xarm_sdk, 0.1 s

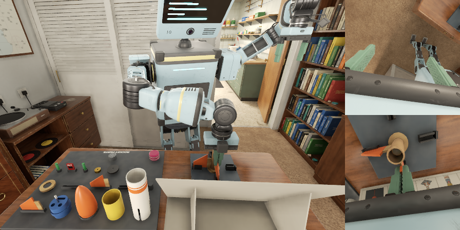R 509 -14 94, 1 0 -100, 29 96 0, 3. L 316 392 421, 0 0 -100, 0 -100 0, 110. Base. Camera 910 -275 521, -87 20 -45, 23 97 -2
right.set_servo_cartesian([508.6, -14.0, 93.9, 179.7, 0.5, 163.0])
right.set_gripper_position(25)
left.set_servo_cartesian([316.5, 391.7, 420.6, 180.0, 0.0, 0.0])
left.set_gripper_position(850)
base.move(0.0, 0.0, 0.0)

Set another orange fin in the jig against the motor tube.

right.set_servo_cartesian([508.7, -14.0, 86.9, 179.8, 0.5, 162.9])
right.set_gripper_position(2)
left.set_servo_cartesian([316.4, 391.8, 420.5, 180.0, 0.0, 0.0])
base.move(0.1, 0.0, 0.0)
